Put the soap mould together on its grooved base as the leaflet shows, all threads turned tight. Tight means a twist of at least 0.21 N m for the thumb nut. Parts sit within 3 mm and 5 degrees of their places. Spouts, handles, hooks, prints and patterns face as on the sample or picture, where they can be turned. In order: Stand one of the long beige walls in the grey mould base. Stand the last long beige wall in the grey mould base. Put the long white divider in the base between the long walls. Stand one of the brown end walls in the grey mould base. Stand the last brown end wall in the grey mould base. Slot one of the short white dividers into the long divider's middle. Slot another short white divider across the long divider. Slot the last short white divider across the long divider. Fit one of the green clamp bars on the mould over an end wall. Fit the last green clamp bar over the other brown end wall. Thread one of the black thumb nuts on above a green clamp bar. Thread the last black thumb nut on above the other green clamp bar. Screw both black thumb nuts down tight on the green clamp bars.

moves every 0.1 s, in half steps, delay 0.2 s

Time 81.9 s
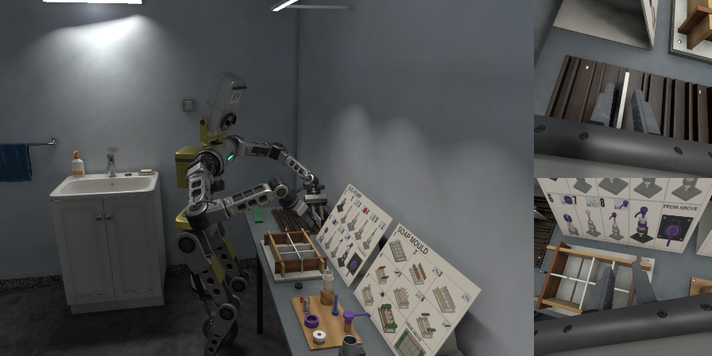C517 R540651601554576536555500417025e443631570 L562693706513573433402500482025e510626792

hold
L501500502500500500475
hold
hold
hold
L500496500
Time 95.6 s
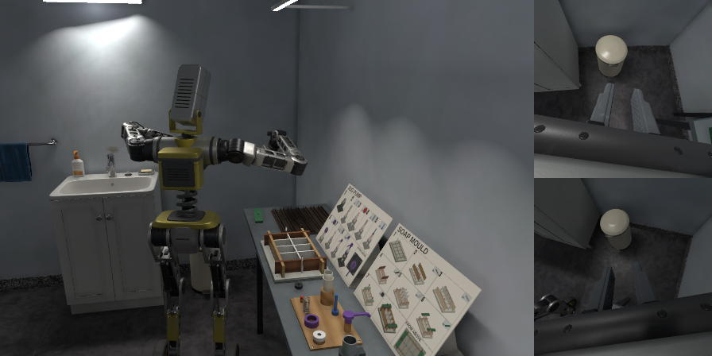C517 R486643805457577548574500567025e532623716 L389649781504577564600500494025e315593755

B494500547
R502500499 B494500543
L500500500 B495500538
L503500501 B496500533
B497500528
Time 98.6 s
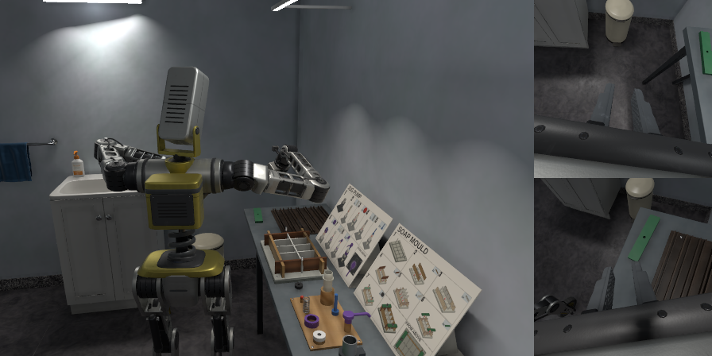C517 R501643700456576547574500568025e548623606 L404649675503576564600500496025e333593650

B473500489
R499502503 B481500493
B489500496
B497500497
B500500493
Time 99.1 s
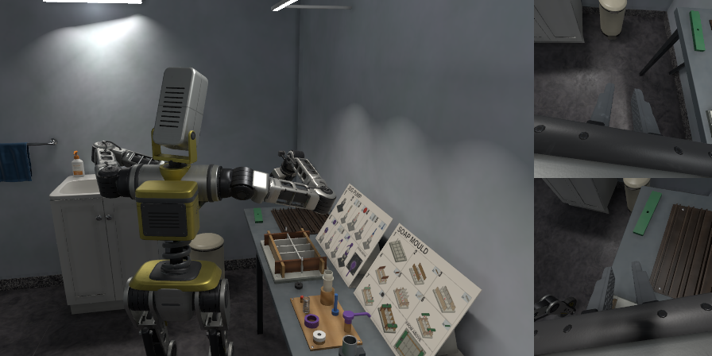C517 R506643681458576549576500565025e549623588 L408649660506576564600500492025e336593639

B500500486
B500500477
R504500498 B500500468
L503500501 B499500461
R502500499 B499500454
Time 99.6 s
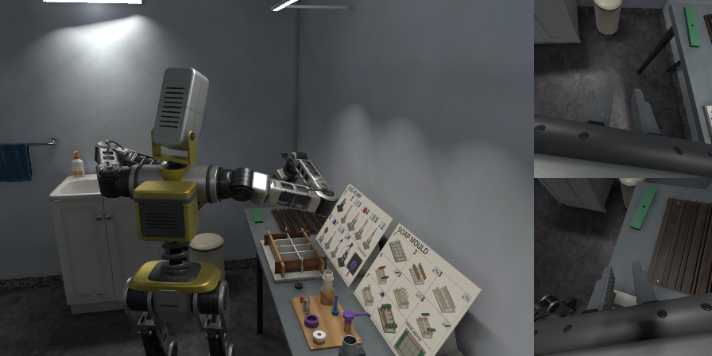C517 R513643676461577551580500560025e551623579 L414649661509576564599500486025e341593645

B500500447
B500500441
B500500435
R501500497 B499500431
B499500427
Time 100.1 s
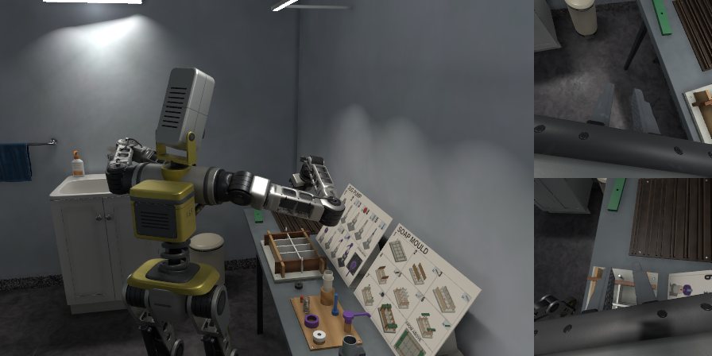C517 R534643656472577558590500543025e552623552 L434649661521577561594500467025e361593661

L502500499 B500500423
B500500420
B500500419
B499500419
B499500419
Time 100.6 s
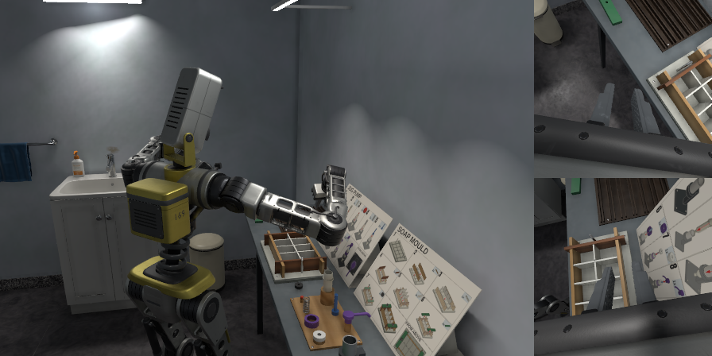C517 R556643624488576563598500519025e547622522 L460649655536577553583500444025e387593672

R500500500 B500500420
B500500421
B500500424
B500500427
B500500432
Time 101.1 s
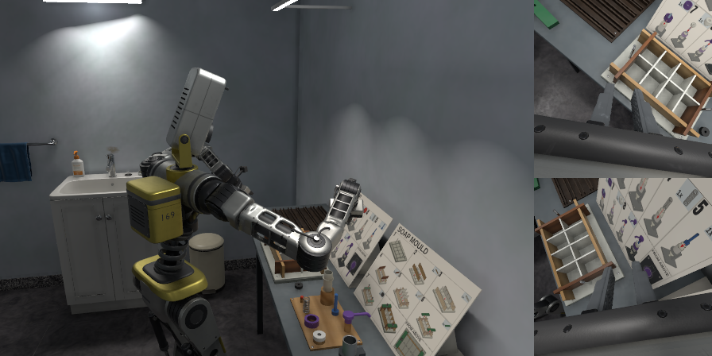C517 R570643576510576564599500485025e526622480 L490649637552577538559500419025e430593678

B499500437
L498500501 B499500443
B500500449
R501500502 B500500455
B500500462
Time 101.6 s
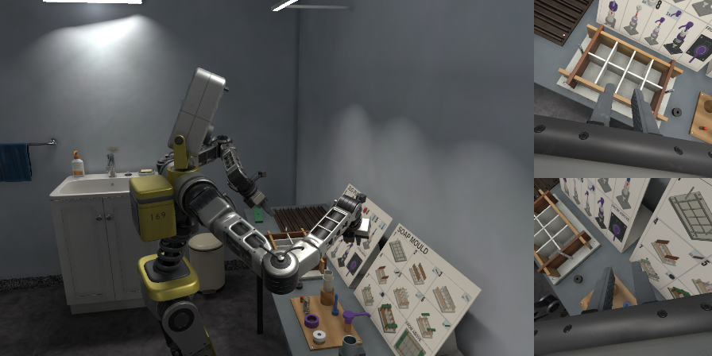C517 R570643543524576560593500463025e508622461 L505649620559577525540500408025e453593674

R499500503 B500500470
B500500479
L499500503 B500500487
R501500502
hold
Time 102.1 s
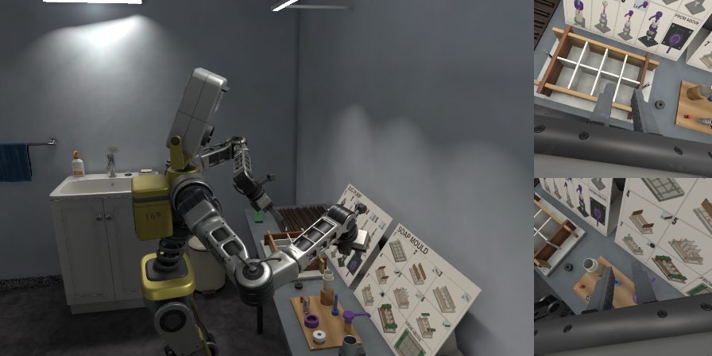C517 R566643523532576556587500451025e494623451 L513649608562577517527500404025e469593669

hold
hold
hold
L497506521500494500540
L492512547500488500540
L487518572500480500536
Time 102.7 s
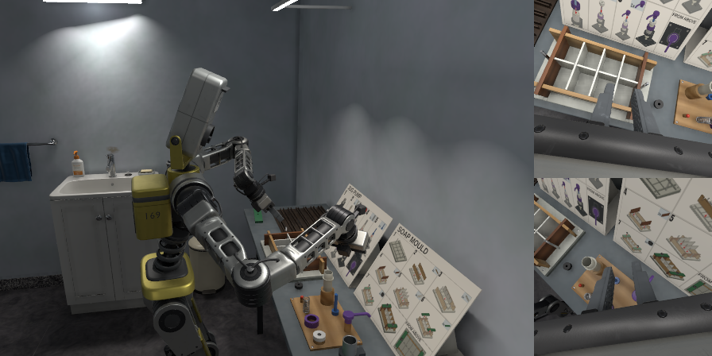C517 R566643523532577556587500450025e494623451 L513649608562577517526500404025e469593669

L483522591500474500500
L482524601502470499500e432514548
L481524604501470497500e429508541
L481524604502470499500
L481524604502470499500
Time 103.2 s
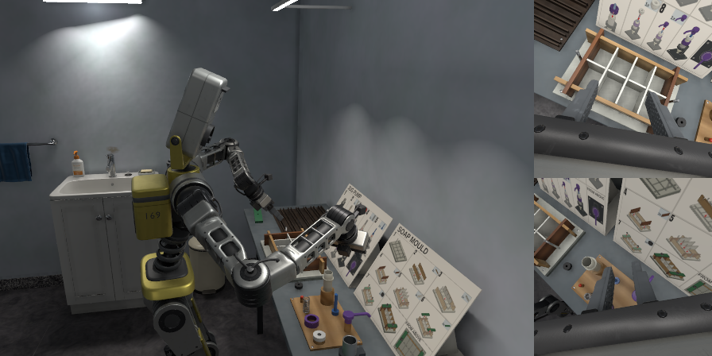C517 R566643523532577556587500451025e494623451 L509655631557576531548500412066e451597682

L481526604500470500500
L481526604500470500500
L479524605502470499500e437506514
L478526603502470499500e446502509
L481524604502470499500
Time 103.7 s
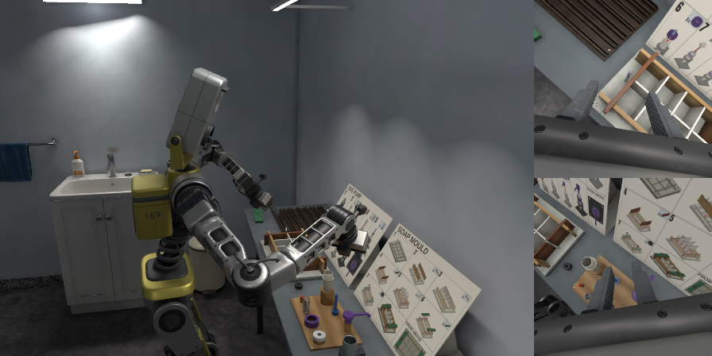C517 R566643523532576556587500450025e494623451 L504662660547576546570500429066e432601688

L481524604502470499500
L480524602502470499500
L479524600502470499500
L477524601500470500500
L478524603500470500500e489500501
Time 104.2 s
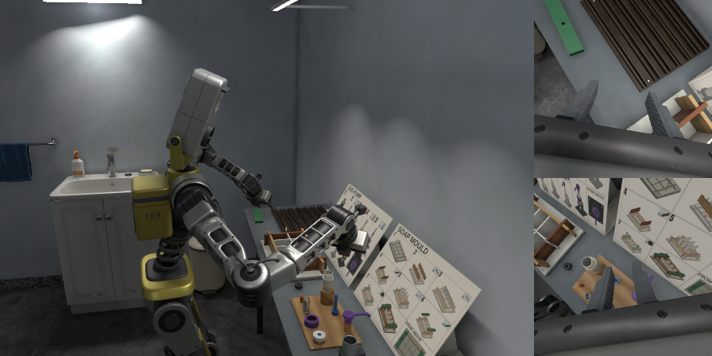C517 R566643523532577556587500450025e494623451 L498669689532575558588500452066e421603690

L480524602502470499500e500498500
L481524599502472499500
L478526598503472501500
L479524600503470501500
L479524600502470499500
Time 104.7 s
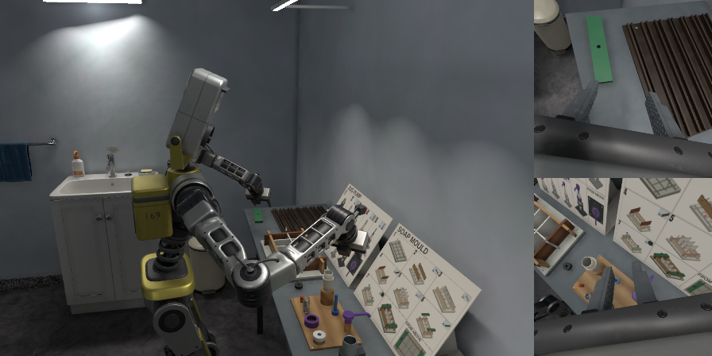C517 R566643523532577556587500450025e494623451 L492676717515574565598500478066e420604690

L480528598500472500500
L481540586500474500500
L485550573502478499500e552518492
L491548545502486499500e540520491
L497540517e523520493
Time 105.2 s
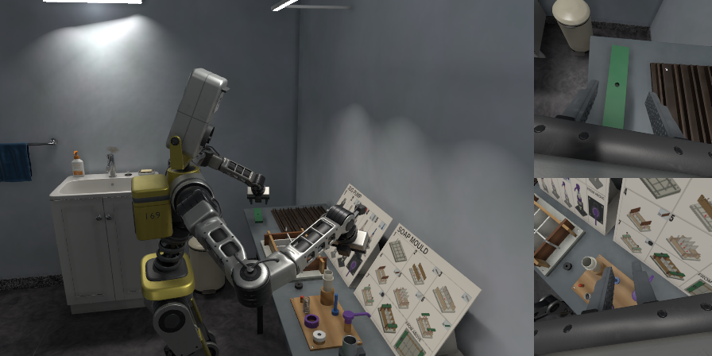C517 R566643523532577556587500450025e494623451 L487683741498574567600500503066e427608689

L498524501e510514497
Le504504500
L500500500
L500500500
L500504500
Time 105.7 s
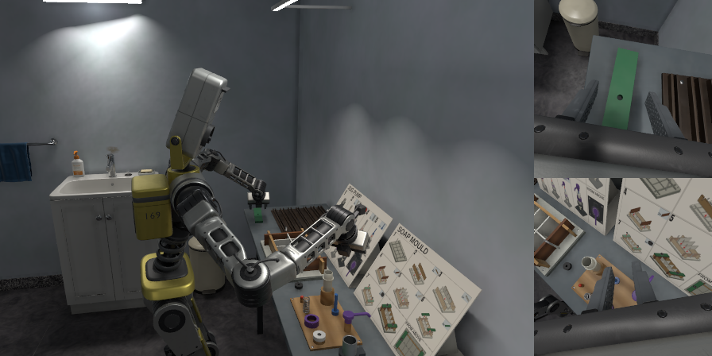C517 R566643523532577556587500450025e494623451 L486692747494573568600500509066e433611688

L500524500
L502544499
L502546499
L500538500
L502522499
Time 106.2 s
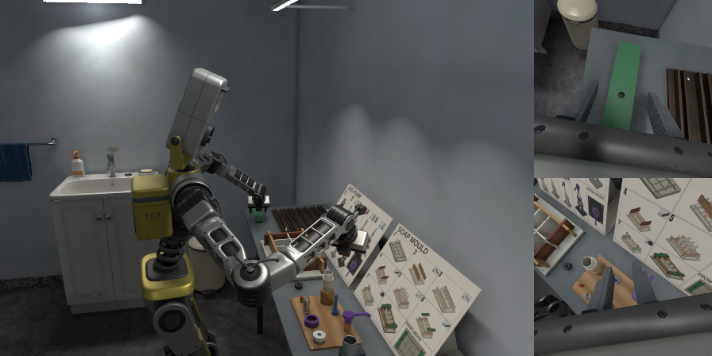C517 R566643523532577556587500450025e494623451 L486699747494573568600500509066e437615686

hold
hold
hold
L498500501501500502460
L500500500501500502460
L500500500500500500460
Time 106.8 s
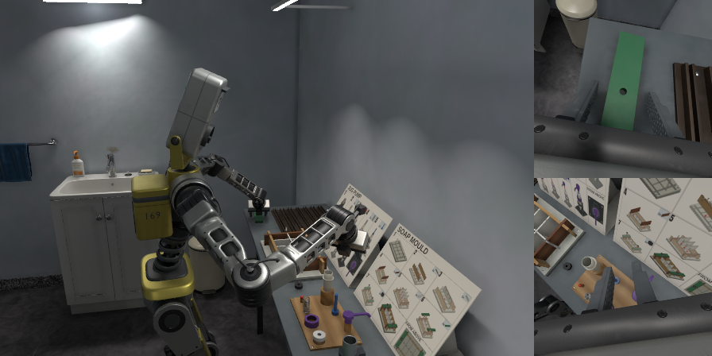C517 R566643523532577556587500450025e494623451 L486702747494573568600500509051e438617685

L500500500500500500490
L500500500500500500490
L500500500500500500490
L500488500
L500468500
L501442502
L500418500
